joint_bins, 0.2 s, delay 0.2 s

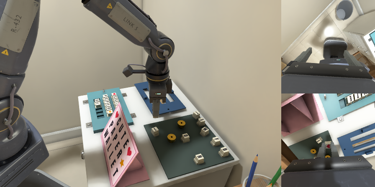R joints 3 28 -44 98 5 48 18, 382 -476 795, 0 0 -100, 89 46 0, 17. L joints -28 7 -9 107 -19 73 26, 368 167 958, 0 0 -100, 0 -100 0, 110. Torso joints 399. Base. Camera -94 -667 1226, 72 37 -58, 46 -89 -1

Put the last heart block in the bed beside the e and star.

84 136 97 147 147 122 208 30 128 128 128 128 128 128 128 255 127 128 128 128
